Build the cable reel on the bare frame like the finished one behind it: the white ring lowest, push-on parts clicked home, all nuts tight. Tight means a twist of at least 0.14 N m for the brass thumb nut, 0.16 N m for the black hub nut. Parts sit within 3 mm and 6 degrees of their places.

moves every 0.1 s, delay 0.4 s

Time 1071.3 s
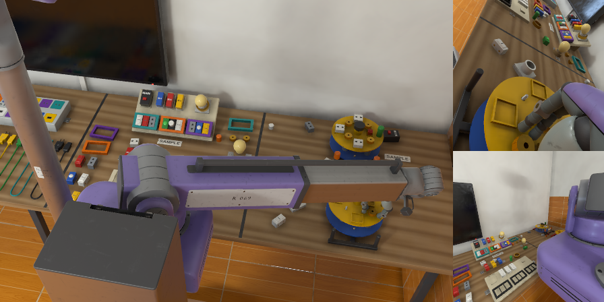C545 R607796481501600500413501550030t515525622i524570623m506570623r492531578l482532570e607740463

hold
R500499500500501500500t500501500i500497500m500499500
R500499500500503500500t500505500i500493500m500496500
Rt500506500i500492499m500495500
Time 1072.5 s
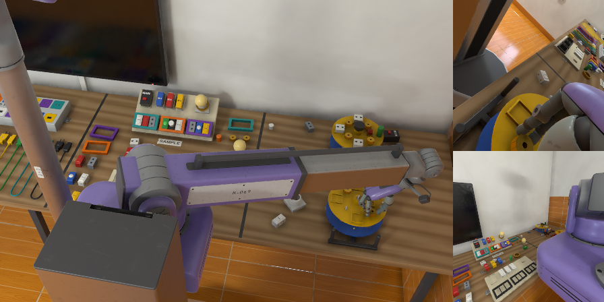C545 R607796481500600500400500505020t514529622i524564623m506563623r492531578l482532570e611740477

R499499500501566500500i499491498r500499496l502499496
R499499500501566500500t503514495r500499496l502500496
R499499500501566500500r500499496l501499496
R499499500501565500500t504515495i498493498r500499496l501499496
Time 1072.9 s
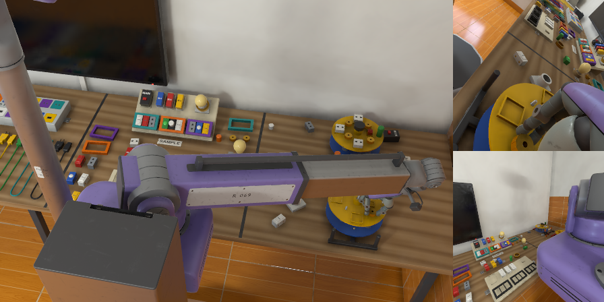C545 R607796481500600499411501546017t514531622i524563623m506563623r492531576l482532568e610740469

R499499500500566499500r500499496l500499496
R499499500500566499500r500499496
R498499500500566499500r500499496l500500498
R498499500500562499500i499492498r500499496l500501498
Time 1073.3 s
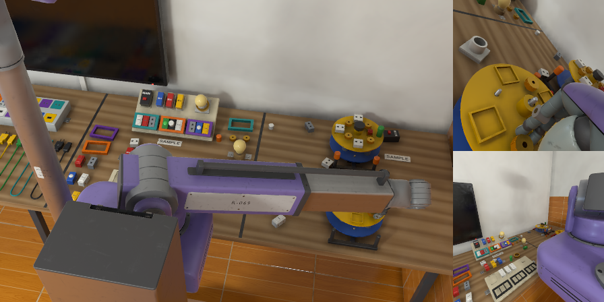C545 R607796481499600499477500597017t513530622i524562623m506562623r492529572l484531562e596740453

R499499500500557498500
R499499501500553498500
R499499501500551498500t503514496r500501498
R499499501499550499500
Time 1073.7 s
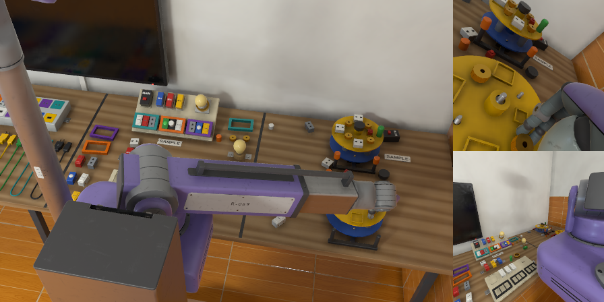C545 R607796481498600500559501581017t514531622i524563623m506562623r492528568l483530558e573739452

R499499501499551499500
R499499501499552499500r499501498
R500499501499556499500
R500499501499561500500
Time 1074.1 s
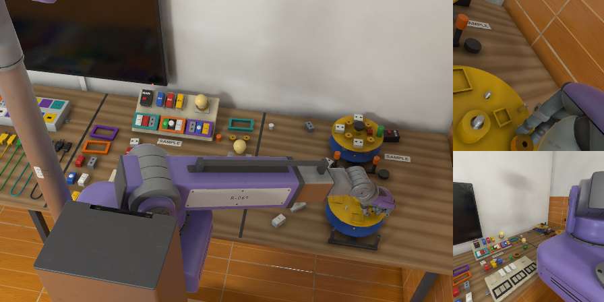C545 R607796481499600501597501525017t514531622i524563623m506562623r492528565l483531557e559738462

R500499501499564500500
R500499500498565500500
R500499500498565500500
R500499500499566501500
